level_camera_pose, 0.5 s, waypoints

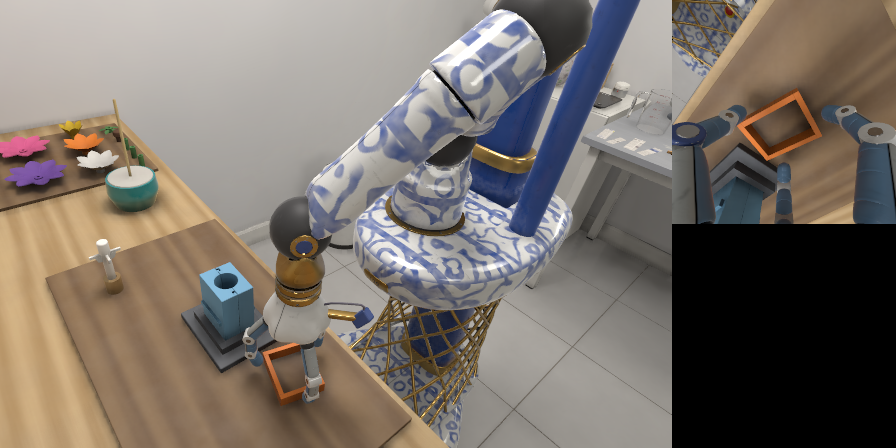R -13 557 407, 0 100 -1, -57 0 -82, 94, tips 0 -55 146, 48 28 147, -48 28 147. Base. Camera 602, 5 59 81, 100 -9 0
R497639352500600499443500418094t500500500i500500500m500500500 B500500500

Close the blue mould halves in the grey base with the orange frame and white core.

R497643352500600499443500418077t500510500i493496500m508496500
